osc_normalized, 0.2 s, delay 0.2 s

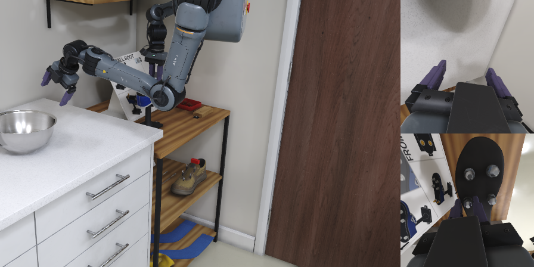R 305 -405 207, 0 0 -100, -96 28 0, 27. L 574 61 243, 52 -22 -83, 78 -27 56, 94. Base. Camera -171 1634 787, 11 -92 -37, -99 -15 7

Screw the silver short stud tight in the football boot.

[-0.003, -0.001, 0.000, 0.000, 0.000, 0.000, 1.00, 0.000, 0.000, 0.000, 0.000, 0.000, 0.000, -1.00, 0.000, 0.000, 0.000]
